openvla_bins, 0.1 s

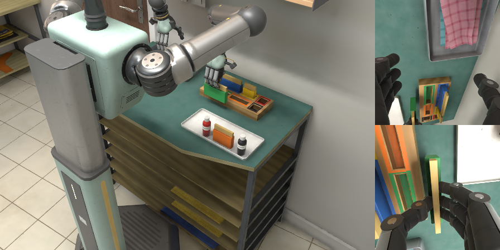R 122 -184 1602, -5 81 58, -64 42 -64, 3, tips 0 -13 145, 23 8 146, 0 7 146, -23 7 147. L -68 -382 1731, 27 68 69, 61 -67 42, 110, tips 0 65 145, 23 -62 147, 0 -63 146, -23 -63 147. Base. Camera 1016, -1 -77 -64

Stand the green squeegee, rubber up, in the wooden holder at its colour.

131 118 138 128 127 128 0 128 128 128 128 128 128 128 128 128 128 128 128 128 128 128 128 128 128 223 128 128 128 128 128 128 128 128 128 128 128 128 128 128 128
